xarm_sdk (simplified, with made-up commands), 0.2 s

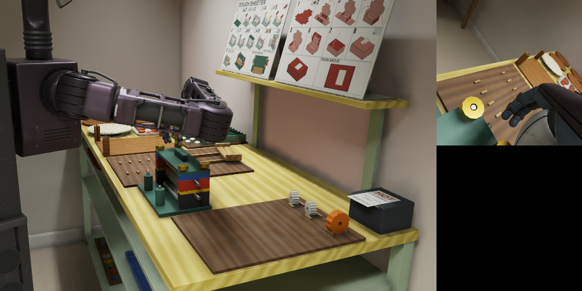R 444 -31 146, 0 0 -100, 0 100 0, 45, tips 12 7 105, 20 64 106, 5 63 106, -8 34 55, -18 32 50. Base. Camera -361 -1057 486, 68 69 -26, 72 -70 3
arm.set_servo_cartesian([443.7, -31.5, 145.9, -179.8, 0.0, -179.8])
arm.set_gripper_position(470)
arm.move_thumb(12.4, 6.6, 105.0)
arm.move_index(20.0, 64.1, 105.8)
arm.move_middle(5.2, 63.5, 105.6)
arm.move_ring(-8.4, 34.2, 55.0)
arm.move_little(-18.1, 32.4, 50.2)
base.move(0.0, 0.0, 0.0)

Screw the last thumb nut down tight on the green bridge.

arm.set_servo_cartesian([443.9, -10.4, 146.9, -179.9, 0.2, -179.7])
arm.set_gripper_position(348)
arm.move_thumb(13.4, 18.6, 104.0)
arm.move_middle(5.3, 63.3, 105.6)
arm.move_ring(-8.4, 34.3, 54.2)
arm.move_little(-17.4, 32.5, 49.5)
base.move(0.0, 0.2, 0.0)
